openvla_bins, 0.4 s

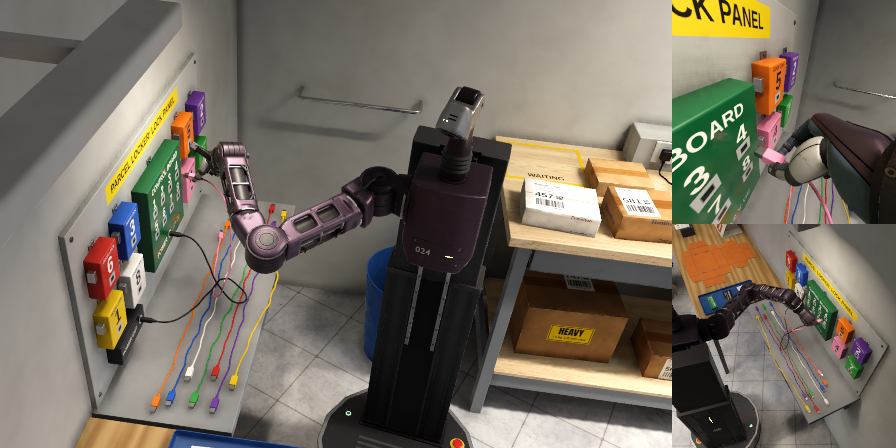R -358 -124 1800, -63 58 52, 10 -59 80, 4, tips 15 28 105, 13 51 105, 6 37 53, -8 36 47, -18 35 43. Base. Camera 2152, 8 -80 -59

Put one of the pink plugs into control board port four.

124 127 128 130 131 122 0 128 130 127 129 126 127 128 128 128 128 128 128 128 128 128 128 128 128
